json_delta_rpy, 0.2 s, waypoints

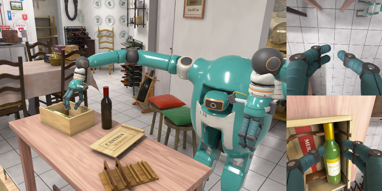R 537 -602 973, 36 4 -93, 93 12 36, 32, tips 0 -25 145, 12 24 146, -12 24 147. L 468 281 1104, 0 0 -100, -100 1 0, 13, tips 0 15 145, 12 -15 146, -12 -15 146. Base. Camera 1108 464 1441, -68 -65 -33, -70 72 3

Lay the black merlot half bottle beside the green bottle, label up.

{"right": {"position": {"x": 0.0, "y": 0.4, "z": 0.4}, "rotation": {"roll": -0.2, "pitch": 0.0, "yaw": 0.0}, "grip": 0.26, "thumb": {"thumb_x": 0.0, "thumb_y": -0.1, "thumb_z": 0.0}, "index": {"index_x": 0.0, "index_y": 0.1, "index_z": -0.1}, "middle": {"middle_x": 0.0, "middle_y": 0.1, "middle_z": -0.1}}, "left": {"position": {"x": -0.1, "y": 0.1, "z": 0.4}, "thumb": {"thumb_x": 0.0, "thumb_y": 0.3, "thumb_z": 0.1}, "index": {"index_x": 0.0, "index_y": 0.0, "index_z": -0.1}, "middle": {"middle_x": 0.0, "middle_y": -0.1, "middle_z": 0.0}}, "base": {"forward": 0.0, "left": -0.1, "turn_left": 0.0}}
